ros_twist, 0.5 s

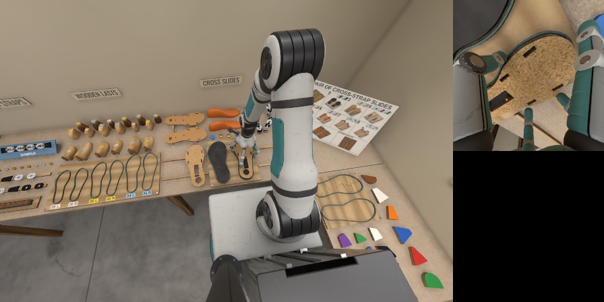R 460 5 37, -3 -1 -100, -6 -100 1, 110, tips 0 -66 147, 103 -33 137, 37 52 147, -35 48 147, -103 -34 137. Base. Camera 8 177 862, 48 -7 -87, -15 -99 0

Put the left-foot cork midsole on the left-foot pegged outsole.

twist: {linear: {x: -0.004, y: 0.120, z: 0.073}, angular: {x: 0.01, y: -0.03, z: -0.02}}
gripper: {position: 0.135}
thumb: {thumb_x: 0.000, thumb_y: -0.013, thumb_z: 0.000}
index: {index_x: 0.015, index_y: -0.006, index_z: -0.013}
middle: {middle_x: 0.011, middle_y: 0.013, middle_z: 0.000}
ring: {ring_x: -0.013, ring_y: 0.017, ring_z: 0.000}
little: {little_x: -0.015, little_y: -0.004, little_z: -0.011}
cmd_vel: {linear: {x: 0.000, y: 0.000}, angular: {z: 0.000}}
